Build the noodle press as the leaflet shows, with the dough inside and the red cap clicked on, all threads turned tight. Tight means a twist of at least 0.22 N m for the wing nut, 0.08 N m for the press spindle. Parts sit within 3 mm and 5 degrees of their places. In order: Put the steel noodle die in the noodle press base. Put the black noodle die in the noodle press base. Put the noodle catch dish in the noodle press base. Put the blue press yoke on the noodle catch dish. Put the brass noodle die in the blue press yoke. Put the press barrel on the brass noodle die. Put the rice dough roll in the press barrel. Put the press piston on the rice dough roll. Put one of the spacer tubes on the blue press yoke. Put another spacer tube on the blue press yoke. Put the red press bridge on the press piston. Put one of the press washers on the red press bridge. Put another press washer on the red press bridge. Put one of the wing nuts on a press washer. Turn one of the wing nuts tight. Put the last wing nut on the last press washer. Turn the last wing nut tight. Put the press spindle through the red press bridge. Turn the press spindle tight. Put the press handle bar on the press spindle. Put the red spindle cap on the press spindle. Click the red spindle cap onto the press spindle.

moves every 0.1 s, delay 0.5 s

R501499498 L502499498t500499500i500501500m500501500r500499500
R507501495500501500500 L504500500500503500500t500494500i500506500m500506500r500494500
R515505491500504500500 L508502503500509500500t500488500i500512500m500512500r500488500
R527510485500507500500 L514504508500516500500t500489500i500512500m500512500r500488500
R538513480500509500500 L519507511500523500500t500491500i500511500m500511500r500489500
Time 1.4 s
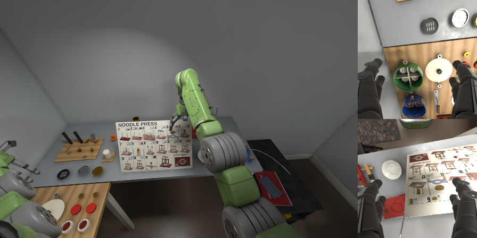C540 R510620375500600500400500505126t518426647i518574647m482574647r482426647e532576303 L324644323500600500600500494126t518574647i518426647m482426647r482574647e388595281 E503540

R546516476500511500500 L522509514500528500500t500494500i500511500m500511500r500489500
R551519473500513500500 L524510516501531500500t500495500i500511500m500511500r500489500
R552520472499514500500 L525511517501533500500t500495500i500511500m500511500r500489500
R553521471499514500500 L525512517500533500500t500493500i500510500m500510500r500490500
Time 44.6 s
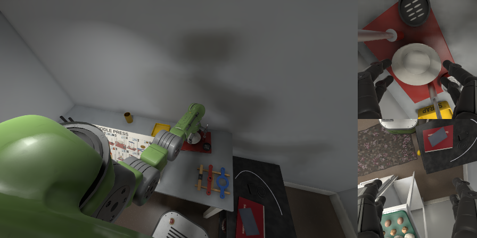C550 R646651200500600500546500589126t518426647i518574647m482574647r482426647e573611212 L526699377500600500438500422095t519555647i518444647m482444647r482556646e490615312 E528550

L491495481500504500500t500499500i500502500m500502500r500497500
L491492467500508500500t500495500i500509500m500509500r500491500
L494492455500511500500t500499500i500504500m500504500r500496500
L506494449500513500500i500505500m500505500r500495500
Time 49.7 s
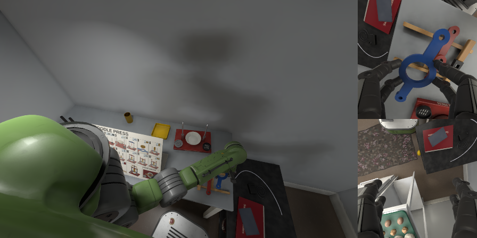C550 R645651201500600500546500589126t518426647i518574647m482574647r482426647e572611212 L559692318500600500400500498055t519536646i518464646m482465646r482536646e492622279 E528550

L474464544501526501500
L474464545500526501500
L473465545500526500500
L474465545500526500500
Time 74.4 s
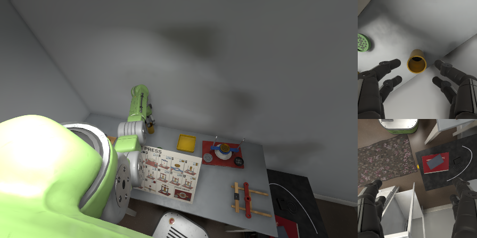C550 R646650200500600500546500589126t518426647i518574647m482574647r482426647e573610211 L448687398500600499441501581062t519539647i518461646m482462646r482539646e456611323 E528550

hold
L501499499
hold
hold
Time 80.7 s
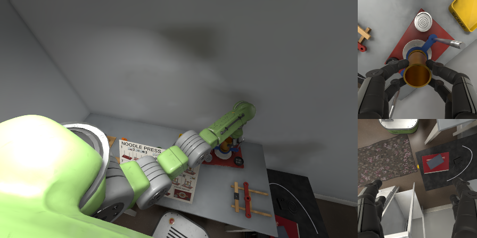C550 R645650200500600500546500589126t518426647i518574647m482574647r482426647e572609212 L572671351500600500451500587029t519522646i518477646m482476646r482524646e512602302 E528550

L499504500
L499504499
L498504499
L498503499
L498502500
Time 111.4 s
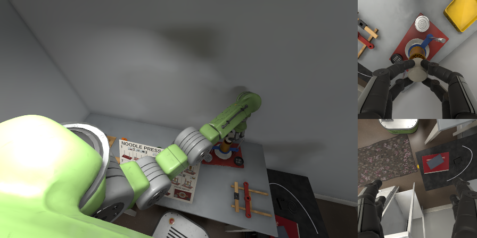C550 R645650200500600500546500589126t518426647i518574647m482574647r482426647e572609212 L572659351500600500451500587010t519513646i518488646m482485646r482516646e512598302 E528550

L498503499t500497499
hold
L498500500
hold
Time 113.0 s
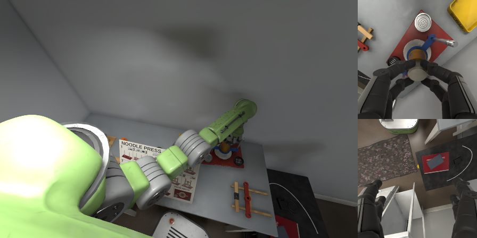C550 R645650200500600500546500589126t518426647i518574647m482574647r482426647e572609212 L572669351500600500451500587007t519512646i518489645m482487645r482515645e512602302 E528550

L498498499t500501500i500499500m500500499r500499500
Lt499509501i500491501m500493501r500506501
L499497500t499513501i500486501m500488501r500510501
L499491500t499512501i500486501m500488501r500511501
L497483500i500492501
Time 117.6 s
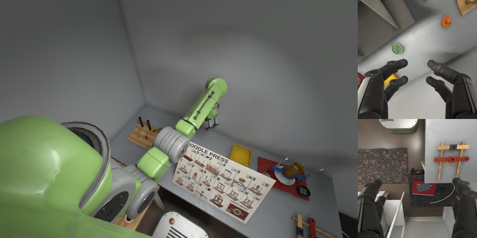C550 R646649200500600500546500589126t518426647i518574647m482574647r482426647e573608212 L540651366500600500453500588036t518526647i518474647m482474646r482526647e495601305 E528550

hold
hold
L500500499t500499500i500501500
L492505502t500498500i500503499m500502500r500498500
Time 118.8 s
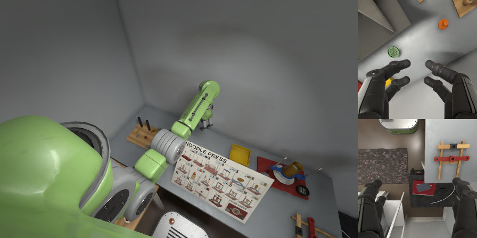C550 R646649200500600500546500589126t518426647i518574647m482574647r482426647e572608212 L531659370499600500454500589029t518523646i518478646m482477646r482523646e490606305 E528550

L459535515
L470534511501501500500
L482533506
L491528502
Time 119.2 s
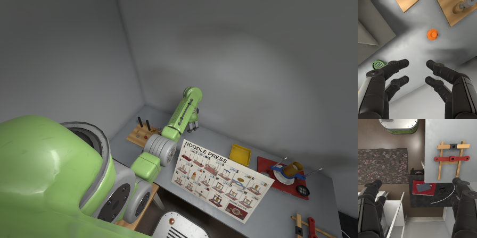C550 R646649200500600500546500589126t518426647i518574647m482574647r482426647e572608212 L513673377500600500456500590031t518524647i518477647m482476647r482524646e482613306 E528550

L497520500
L500510499
L500503499
hold
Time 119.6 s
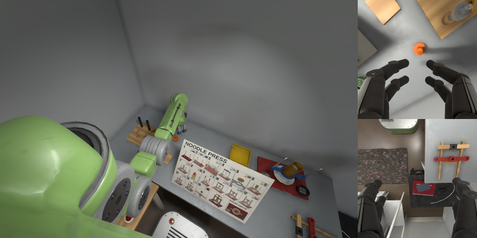C550 R646649200500600500546500589126t518426647i518574647m482574647r482426647e573608211 L501688381500600499458501591031t518524647i518477647m482476647r482524647e478618308 E528550

hold
L499506499t500499499i500502499m500503499r500498499
L499514498500501499500t500495499i500508498m500508498r500493498
L499519498t500499500i500502500m500502500r500499500
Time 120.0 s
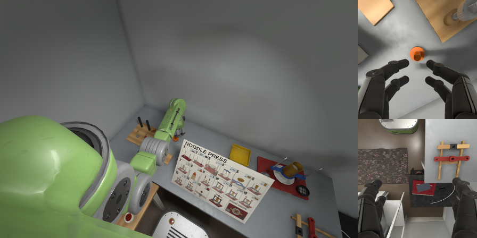C550 R646649200500600500546500589126t518426647i518574647m482574647r482426647e572608212 L500693382500600500458500591031t518524647i518477647m482476647r482524647e477620308 E528550

L499519499t500497499i500505499m500505499r500495499
L499516499t500501501i500497501m500498501r500502501
L499511499r500501501
L499506499m500497501
hold
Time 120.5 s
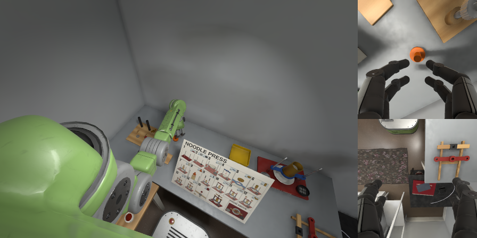C550 R646649200500600500546500589126t518426647i518574647m482574647r482426647e572608212 L500697381500600500459500591025t518521646i518480646m482480646r482521645e478621309 E528550

hold
Lt500497500i500503500m500503500r500497500
Lt500494500i500505500m500505500r500495500
Lm500505500r500495500
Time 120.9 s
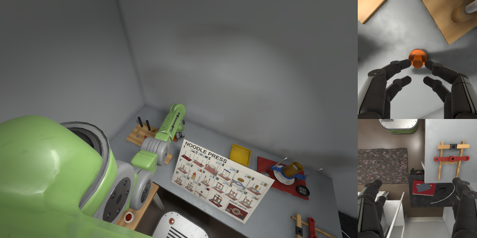C550 R646649200500600500546500589126t518426647i518574647m482574647r482426647e572608212 L499704381500600500459500591027t518521647i518479646m482480646r482521646e478622309 E528550

Lt500494500i500505500m500505500r500495500
Li500505500m500505500r500495500
Lt500498499i500502499m500502499r500498499
Lt500496497i500507497m500506497r500494497
L499499499t500492496i500511495m500510495r500491495
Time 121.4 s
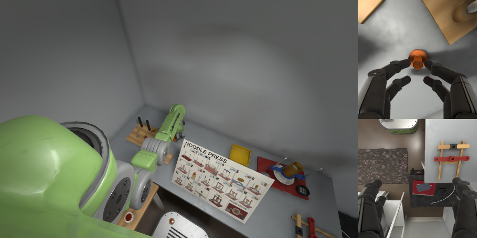C550 R646649200500600500546500589126t518426647i518574647m482574647r482426647e572608212 L500704381500600500459500591020t518518647i518481647m482482647r482518647e478622309 E528550

L499495499t500491497i500513495m500511496r500490496
L500489499m500507497
L502481499m500504499
L505474497
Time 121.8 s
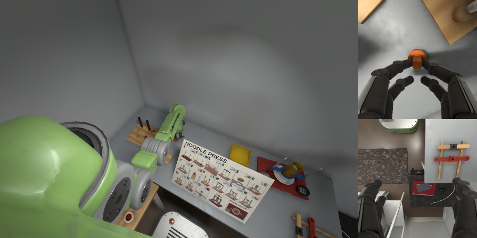C550 R646649200500600500546500589126t518426647i518574647m482574647r482426647e572608212 L500704381500600500459500591015t518515647i518484647m482486646r482514646e478622309 E528550

L515466492500501500500
L526463486500502500500
L535461483499503500500
L539461482499503500500
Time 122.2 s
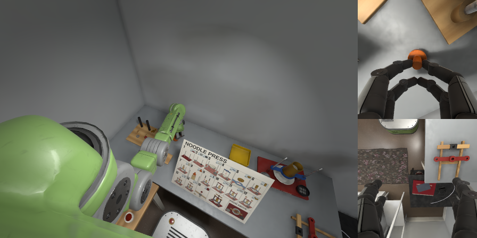C550 R646649200500600500546500589126t518426647i518574647m482574647r482426647e572608212 L500701381500600500459500591013t518514646i518485646m482494643r482507643e478622308 E528550

L541461481499503500500
L541461480499503500500
L541463479499503500500
L542464479499503500500
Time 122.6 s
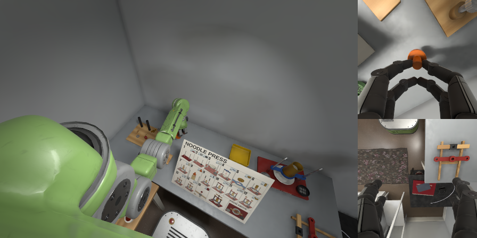C550 R646649200500600500546500589126t518426647i518574647m482574647r482426647e573608212 L508687377500600501460499592013t518514646i518485646m482494643r482507643e481618304 E528550

L543465478499503500500
L544466478499503500500
L544468478500503500500
L544469477500503499500
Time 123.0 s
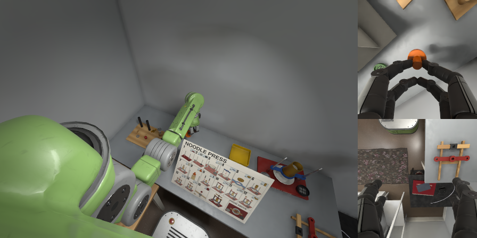C550 R646649200500600500546500589126t518426647i518574647m482574647r482426647e572608212 L525671370500600501464499593013t518514646i518485646m482494643r482507643e487612302 E528550

L544470477499504499500
L543471477499504500500e527479500
L540473478500503500500
L536477480500502499500
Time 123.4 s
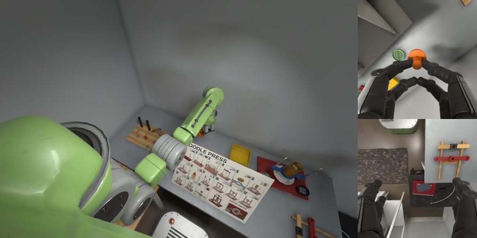C550 R646649200500600500546500589126t518426647i518574647m482574647r482426647e572608212 L543657361500600500468500595013t518514646i518485646m482494643r482507643e497604301 E528550

L527482485500502499500
L518488489
L508494494
hold
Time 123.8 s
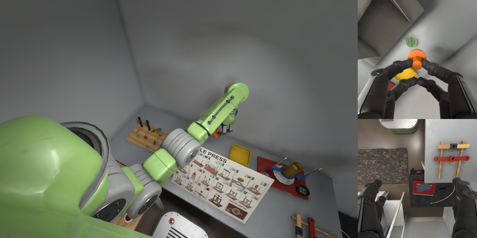C550 R646648200500600500546500589126t518426647i518574647m482574647r482426647e572608212 L562645352499600500473500596013t518514646i518485646m482494643r482507643e507595300 E528550

hold
L498499500
hold
B504494495
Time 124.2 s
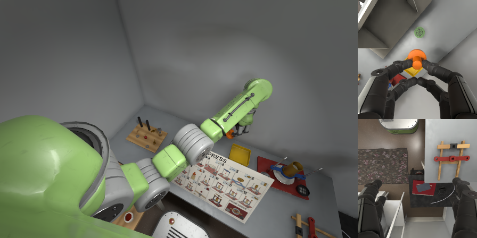C550 R645649200500600500546500589126t518426647i518574647m482574647r482426647e572608212 L573638346500600500476500597013t518514646i518485646m482494643r482507643e512589299 E528550

B511483485
B519470474
B525459465
B530451459
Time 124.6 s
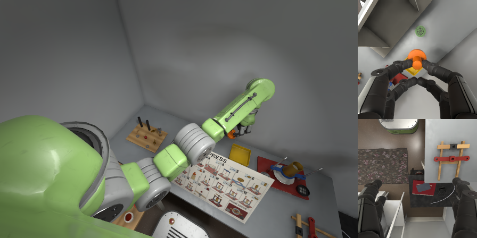C550 R645648200500600500546500589126t518426647i518574647m482574647r482426647e572608212 L573638346500600500475500597013t518514646i518485646m482494643r482507643e513589299 E528550

B532447456
L502500499500500501500 B532447456
L496498498 B529451459
B525458464
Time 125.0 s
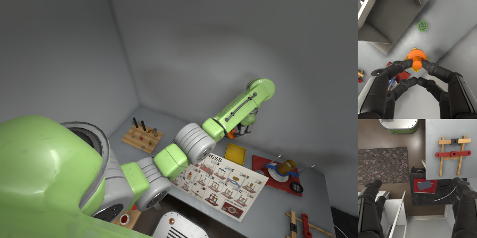C550 R647647200501600500546500589126t518426647i518574647m482574647r482426647e579608211 L575637346501600500475500597013t518514646i518485646m482494643r482507643e521589300 E528550

B519468472
B512480482
hold
hold
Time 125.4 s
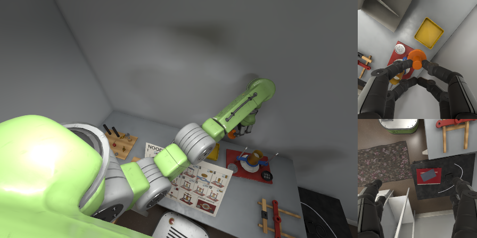C550 R645649200499600500546501589126t518426647i518574647m482574647r482426647e572607210 L572639346499600500475500597013t518514646i518485646m482494643r482507643e514589299 E528550

hold
L497498500500500499500
hold
Lt500491496
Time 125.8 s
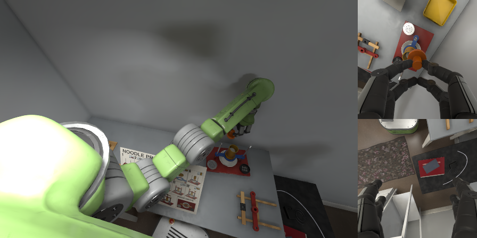C550 R644649201500600500546500589126t518426647i518574647m482574647r482426647e569607212 L571638346499600500475500597013t518514646i518485646m482494643r482507643e509590300 E528550

L503501498
hold
hold
hold
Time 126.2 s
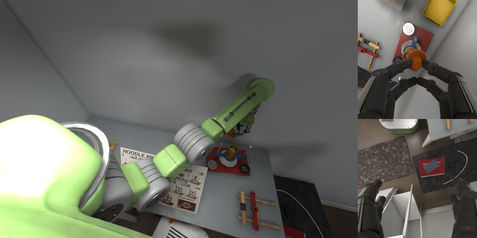C550 R646648200501600500546500589126t518426647i518574647m482574647r482426647e574608212 L573638346500600500475500597013t518514646i518485646m482494643r482507643e514589299 E528550

L497500499
L502507497
L507515495
L512524491
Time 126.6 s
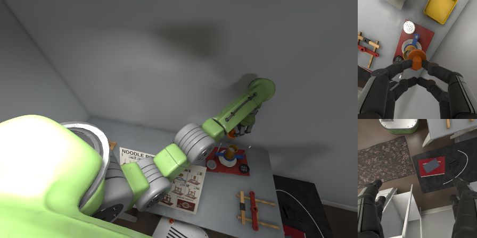C550 R645649200500600500546500589126t518426647i518574647m482574647r482426647e571608212 L573638346500600500476500597013t518513646i518485646m482494643r482507643e511589299 E528550

L515530489
L514531488
L511528490
L506523494
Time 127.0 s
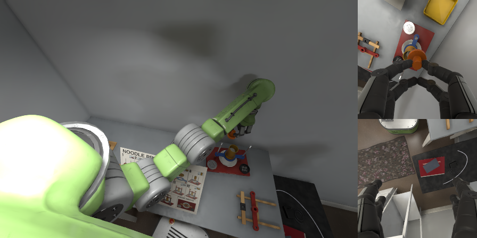C550 R646648200500600500546500589126t518426647i518574647m482574647r482426647e573608212 L574640345500600500475500597013t518513646i518485646m482494643r482507643e514591299 E528550

L501518497
L499509499
hold
hold
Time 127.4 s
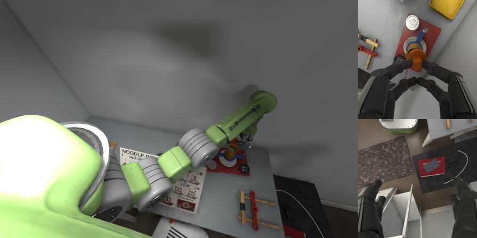C550 R645649200500600500546500589126t518426647i518574647m482574647r482426647e572608212 L580652341499600500475500597013t518513646i518485646m482494643r482507643e516596298 E528550

hold
hold
hold
hold
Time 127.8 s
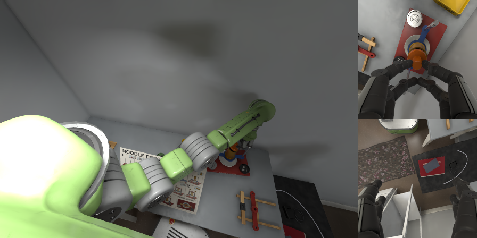C550 R645648200500600500546500589126t518426647i518574647m482574647r482426647e572608212 L581659340500600500476500597013t518513646i518485646m482494643r482507643e517598297 E528550

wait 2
L499502500
L499504500
L499505500
L499505500
L499505500
L499505499
L498505499
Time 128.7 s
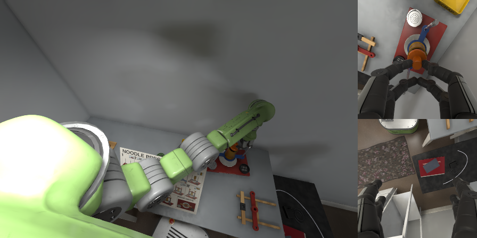C550 R645648200500600500546500589126t518426647i518574647m482574647r482426647e572608212 L582660340500600500475500597013t518513646i518485646m482494643r482507643e517599297 E528550

L498505499
L499505500
L499505500
L498505499
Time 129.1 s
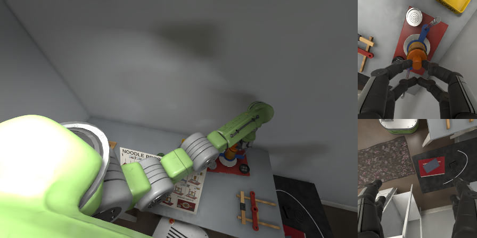C550 R645648200500600500546500589126t518426647i518574647m482574647r482426647e572608212 L582662340500600500475500597013t518513646i518485646m482494643r482507643e517600297 E528550

L498505499
L498505499
L499504500
L498504500
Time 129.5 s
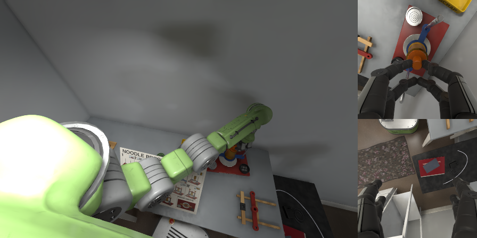C550 R645648200500600500546500589126t518426647i518574647m482574647r482426647e572608212 L582665340500600500475500597013t518513646i518485646m482494643r482507643e517601298 E528550

hold
hold
L499499499
hold
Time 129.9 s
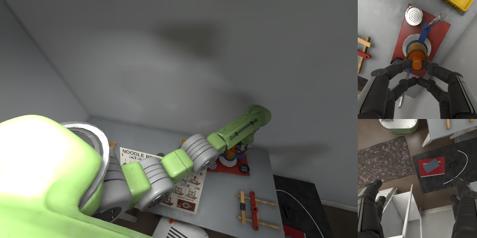C550 R645648200500600500546500589126t518426647i518574647m482574647r482426647e572608212 L582667340500600500475500597013t518513646i518485646m482494643r482507643e517602297 E528550

hold
Lt500493497i500510497r500497499
Lt500497499i500504499m500501500r500499500
L498498499t500501500i500499500m500499500r500501500
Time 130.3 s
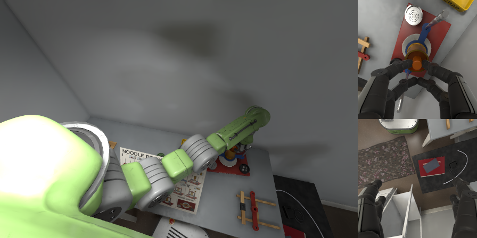C550 R645648200500600500546500589126t518426647i518574647m482574647r482426647e572608212 L582668340500600500475500597013t518513646i518485646m482494643r482507643e517602297 E528550

L498497499t500501500m500499500r500501500
L499490500t500502500i500499500m500498500r500502500
L498480500t500502500i500498500m500497500r500502500
L494468500500499500500t500504499i500496499m500494500r500505500
L486463501t500510500i500490500m500486502r500514502
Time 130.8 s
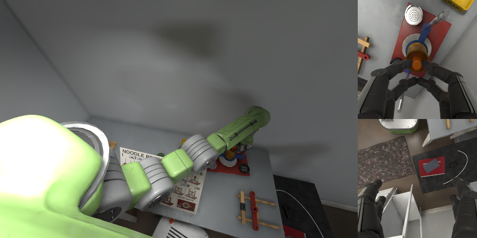C550 R645648200500600500546500589126t518426647i518574647m482574647r482426647e572608212 L582668340500600500475500597015t518514646i518484646m482493644r482507643e517602297 E528550

L470465503500498500500t500510500i500490500m500484502r500516502
L454474506500496500500i500494500m500487502r500513502
L444486507499495501500i500497500m500492501
L440494508499495501500m500496501r500504501
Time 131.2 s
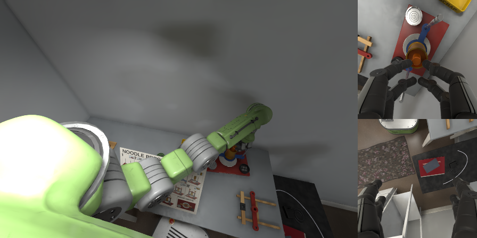C550 R645648200500600500546500589126t518426647i518574647m482574647r482426647e572608212 L581661340500600500475500597020t518517646i518481646m482490644r482510643e516599297 E528550

L440499508499494501500
L440501509499494501500e465511491
L441502509500495501500e467511491
L441503509500495501500e469510490
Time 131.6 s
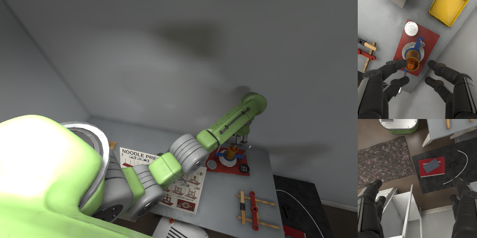C550 R645648201500600500546500589126t518426647i518574647m482574647r482426647e572607212 L565650343501600501470500596038t518527646i518473646m482475646r482525646e505599295 E528550

L440504509500494501500e471507491
L439505510499494501500e473508491
L440505510499495501500
L441506511500495501500
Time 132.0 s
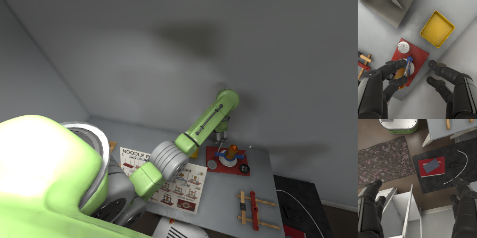C550 R646648200500600500546500589126t518426647i518574647m482574647r482426647e572607212 L539649347501600501462500593039t518527646i518472646m482473646r482527646e490604291 E528550

L442506511500495501500
L441506511500494501500
L441506511500494500500
L443507511500495500500
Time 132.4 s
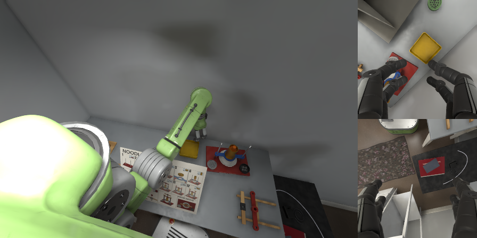C550 R646648201500600500546500589126t518426647i518574647m482574647r482426647e573607212 L517651350500600500456500590039t518527646i518472646m482473646r482527646e478607287 E528550

L446508510500495501500
L453506509501496501500
L463504507501497501500
L473503505500497501500
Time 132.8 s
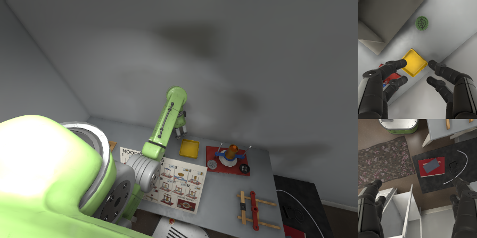C550 R646648201500600500546500589126t518426647i518574647m482574647r482426647e573607212 L493653355501600500449501586039t518527646i518472646m482473646r482527646e470609284 E528550

L485501502
hold
hold
Le500508500
